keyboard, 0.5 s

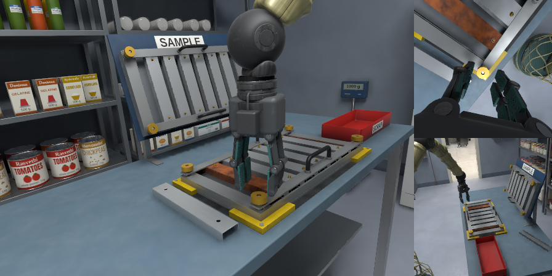R 75 207 420, -1 100 0, 85 1 -52, 46. Base. Camera 295, -2 29 96, 100 8 0

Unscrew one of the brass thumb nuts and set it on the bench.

> f24
